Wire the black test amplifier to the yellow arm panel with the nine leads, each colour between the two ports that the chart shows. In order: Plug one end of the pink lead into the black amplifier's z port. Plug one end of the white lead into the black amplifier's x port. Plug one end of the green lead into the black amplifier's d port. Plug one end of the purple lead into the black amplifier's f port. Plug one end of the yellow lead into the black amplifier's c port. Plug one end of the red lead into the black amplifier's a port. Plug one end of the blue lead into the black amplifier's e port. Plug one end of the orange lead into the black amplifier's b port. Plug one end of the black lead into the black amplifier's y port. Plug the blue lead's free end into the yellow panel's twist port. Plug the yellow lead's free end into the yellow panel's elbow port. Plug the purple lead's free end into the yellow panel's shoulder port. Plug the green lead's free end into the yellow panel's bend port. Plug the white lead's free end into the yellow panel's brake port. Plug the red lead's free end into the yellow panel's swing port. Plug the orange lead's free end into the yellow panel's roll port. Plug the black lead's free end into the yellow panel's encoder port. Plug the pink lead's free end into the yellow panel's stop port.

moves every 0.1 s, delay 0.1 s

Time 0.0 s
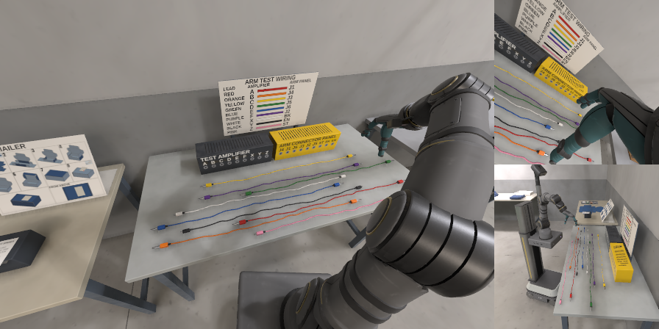C545 R596582354500600500503500600081t513490603i518589604m503589605e550551269

hold
Rm500499500
Ri498500500m500484499
Ri496500500m500463488
Ri496500500m501453468
Ri497500500m502464463
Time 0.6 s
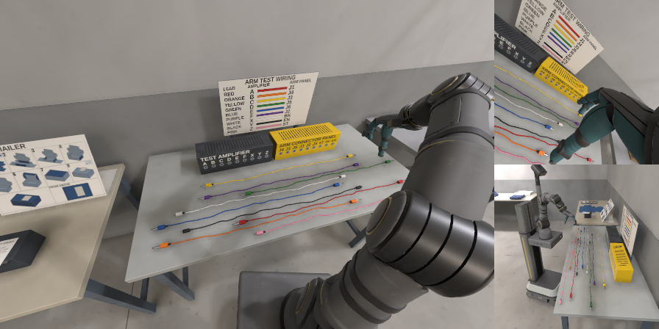C545 R596582354500600500503500600073t513490603i515589604m503562599e550551269

Rm501484473
Rm501496488
Rm500499494
Rm500500496
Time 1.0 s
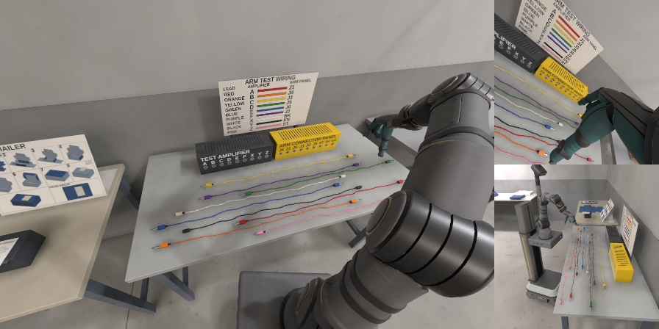C545 R596582354500600500503500600061t513489603i513589604m505537565e550551269

R500497501m500500497
R500491501e500491500
R500481500e500482500
R500471500e500474500
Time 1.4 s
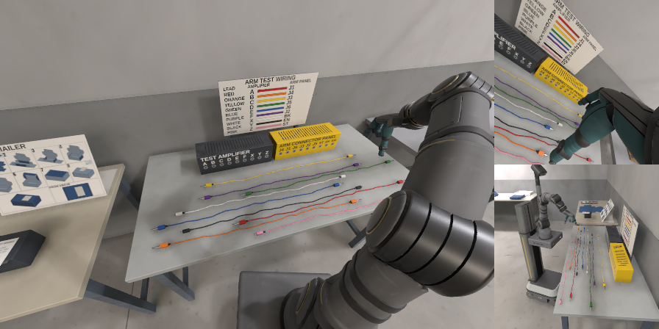C545 R596580354500600500503500600061t513489603i513589604m505537563e550549269

R501466500e501471501
R501466501e501470501
R501468501e501470501
R500470501e500470500
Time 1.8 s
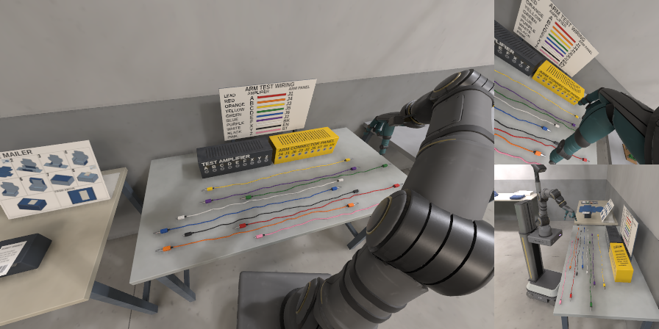C544 R596577356500600500504500600061t513489603i513589604m505537563e549547272

R500476500e499470499
R500484500e499477499
hold
hold
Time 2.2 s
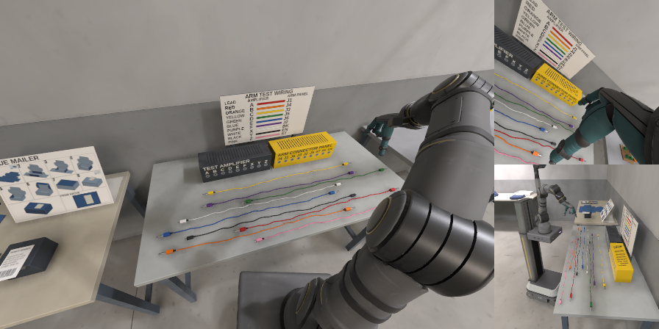C544 R596579358500600500502500600061t513489603i513589604m505537563e550548272

hold
hold
B500501502
B501508511
B503520528
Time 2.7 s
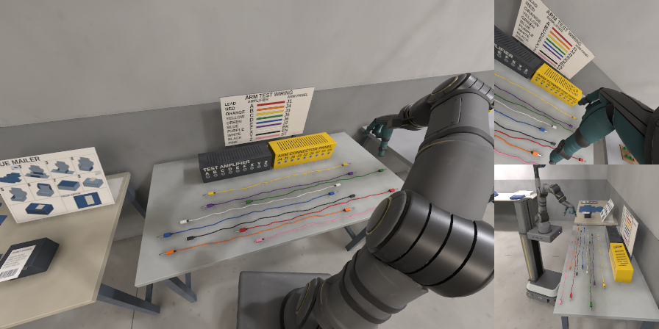C544 R596580358500600500502500600061t513489603i513589604m505537563e549549273

B504534546
B504544560
B504549567
B504548567
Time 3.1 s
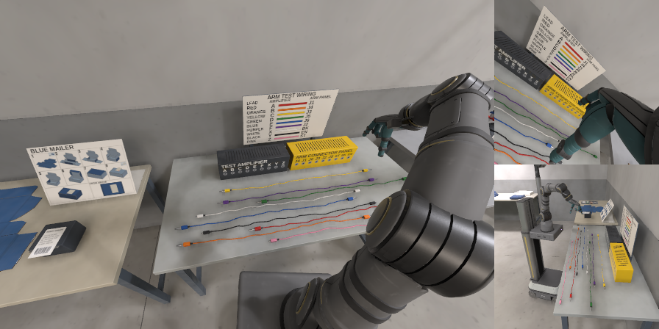C544 R586583359500600500498500600061t513489603i513589604m505537563e541551272

B504543559
B503532544
B502518525
hold
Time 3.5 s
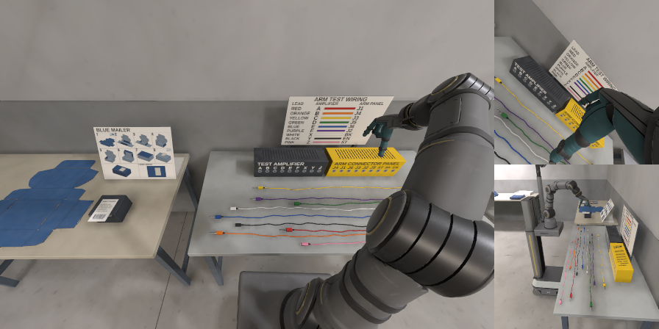C545 R591583356500600500500500600061t513489603i513589604m505537563e547552270

hold
hold
hold
hold
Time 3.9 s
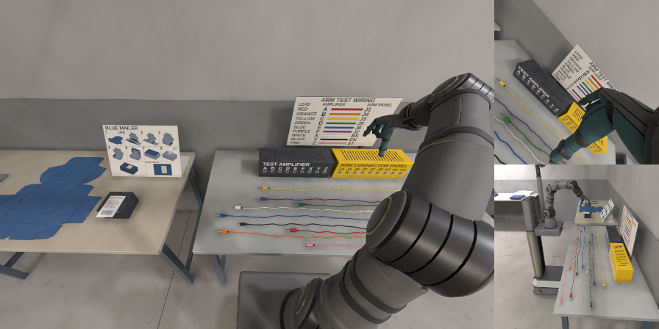C545 R596583355500600500502500600061t513489603i513589604m505537563e550552270

hold
hold
R501501501
R503507502499503500500
R508517505498506499500
